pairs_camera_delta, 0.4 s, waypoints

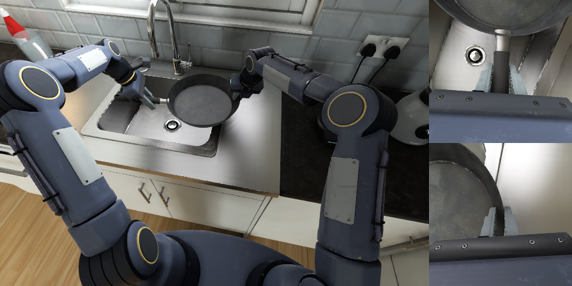R 89 -180 801, -19 24 95, 98 2 19, 13. L -235 -150 780, 40 49 77, 11 81 -58, 26. Camera 629, 0 -58 -81

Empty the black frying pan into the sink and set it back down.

R: position x=-44 y=-31 z=+22 rotation rx=+3.0 ry=+1.6 rz=-0.9 grip=-13 | L: position x=-42 y=-33 z=+26 rotation rx=+2.4 ry=-0.4 rz=+0.5 grip=-26
